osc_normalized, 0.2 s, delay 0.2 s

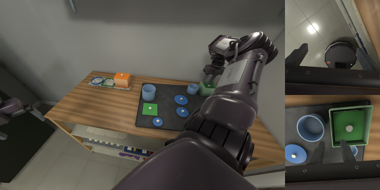R 224 -801 133, 0 -1 -100, -74 -67 0, 36. L 587 181 184, 0 0 -100, 0 -100 0, 110. Base. Head -42 44. Camera 117 -58 553, 53 -48 -70, -67 -74 0

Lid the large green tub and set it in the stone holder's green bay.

[0.114, 0.299, -0.012, 0.000, 0.000, 0.000, 0.35, 0.000, 0.000, 0.000, 0.000, 0.000, 0.000, -1.00, 0.000, 0.000, 0.000, 0.000, 0.000]
